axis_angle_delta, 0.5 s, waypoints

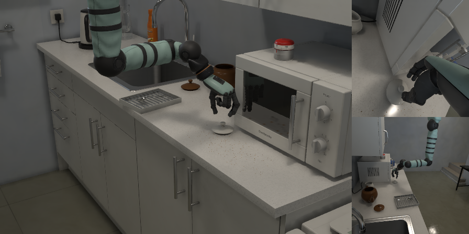R 89 366 77, 0 0 -100, 77 64 0, 38, tips 15 20 125, 23 73 125, 5 74 125, -11 40 66, -27 37 60. Base. Camera 1316 -548 686, -80 47 -38, 52 86 -2

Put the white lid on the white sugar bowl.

position: -0.3 0.3 -4.3; rotation: -0.02 0.00 -1.00 7.4; gripper: 3.8; thumb: 0.0 0.0 0.0; index: 0.0 0.0 0.0; middle: 0.0 0.0 0.0; ring: 0.0 0.0 -0.1; little: 0.0 0.0 -0.1
base: 0.0 0.0 0.0
